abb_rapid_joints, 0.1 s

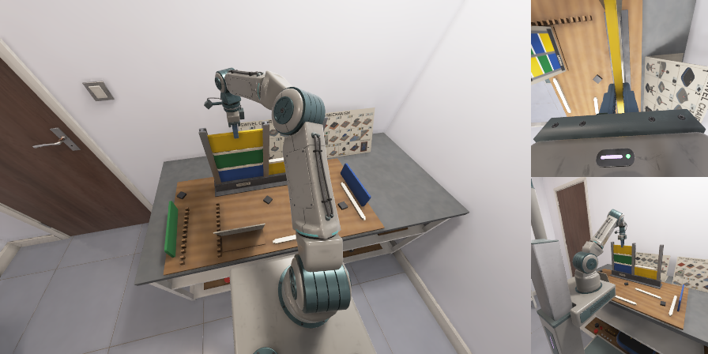R joints 7 45 38 64 -27 79 -63, 670 134 382, 0 0 -100, 100 0 0, 11. Torso joints 606. Base. Head -11 49. Camera 0 135 854, 64 -13 -76, -20 -98 0
MoveAbsJ [6.8,45.4,37.8,64.0,-26.6,78.7,-62.7], vmax, fine, tool0;
g_MoveTo 11.4;
Set_torso [606.2];
Set_base [0.0,0.0,0.0];
Set_head [-11.4,49.2];

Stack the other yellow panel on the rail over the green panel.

MoveAbsJ [6.8,45.4,37.8,64.1,-26.6,78.6,-62.6], vmax, fine, tool0;
g_MoveTo 28.4;
Set_head [-11.3,49.2];
